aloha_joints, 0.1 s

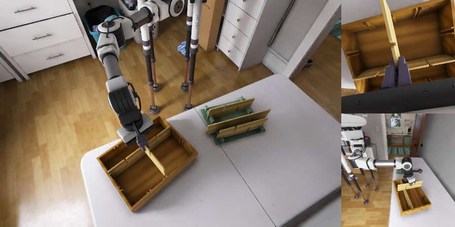R joints 48 92 -86 67 -85 79 -19, 908 -116 903, 22 17 -96, 62 -79 0, 4. Torso joints 596. Base. Camera 1195 -25 1545, -55 1 -83, 3 100 -1
[0.830, 1.599, -1.498, 1.169, -1.480, 1.381, -0.332, 0.04, 0.596, 0.000, 0.000, 0.000]

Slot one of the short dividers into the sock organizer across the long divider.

[0.830, 1.598, -1.499, 1.171, -1.481, 1.379, -0.330, 0.00, 0.596, 0.000, 0.000, 0.000]
